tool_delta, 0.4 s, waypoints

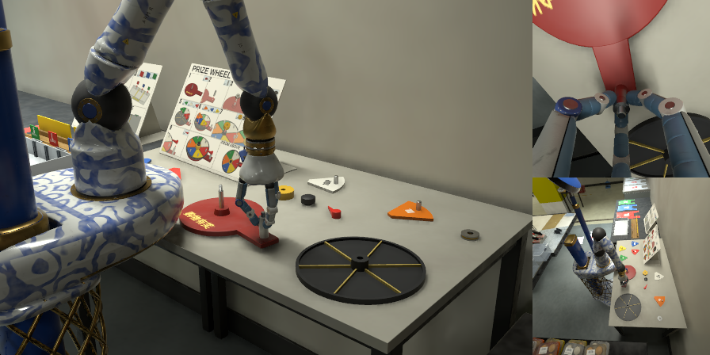R -17 518 1143, 1 100 0, 100 -1 -9, 15, tips 0 -15 146, 13 8 146, -13 8 146. Base. Camera 576, -1 35 94, 100 2 0

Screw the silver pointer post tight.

R500499499500499606486t500509496i489495494m510493494 B500500500
